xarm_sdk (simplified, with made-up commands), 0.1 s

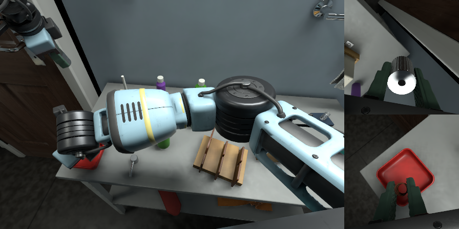R 464 215 73, 33 36 -87, 75 -66 2, 17. L 680 250 249, 39 -1 -92, 86 37 36, 34. Base. Head -8 50. Camera 191 -11 523, 64 -9 -77, -14 -99 0
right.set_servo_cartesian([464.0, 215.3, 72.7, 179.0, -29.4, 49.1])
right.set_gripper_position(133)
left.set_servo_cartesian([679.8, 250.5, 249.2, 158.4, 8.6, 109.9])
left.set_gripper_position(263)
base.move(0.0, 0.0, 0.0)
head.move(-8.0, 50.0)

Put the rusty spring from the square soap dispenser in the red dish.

right.set_servo_cartesian([462.8, 216.2, 64.3, 179.2, -29.7, 49.7])
right.set_gripper_position(82)
left.set_servo_cartesian([679.4, 250.1, 249.3, 158.4, 8.6, 109.9])
left.set_gripper_position(4)
base.move(0.0, -0.2, 0.0)
